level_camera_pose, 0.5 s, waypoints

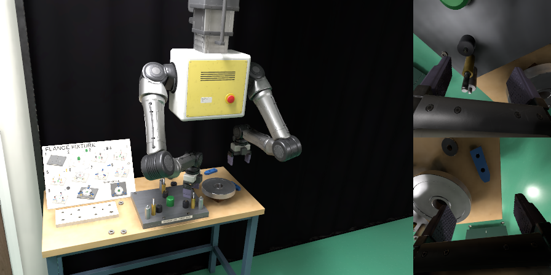R 229 783 1676, 0 100 0, 92 0 40, 94. L -16 849 1444, 0 100 0, 36 0 93, 89. Base. Camera 945, 2 37 93, 100 -7 0
R557696669500600500592500540094 L496712611500600500536500593089 B500500500

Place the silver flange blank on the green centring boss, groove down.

L511709630500600500570500572089
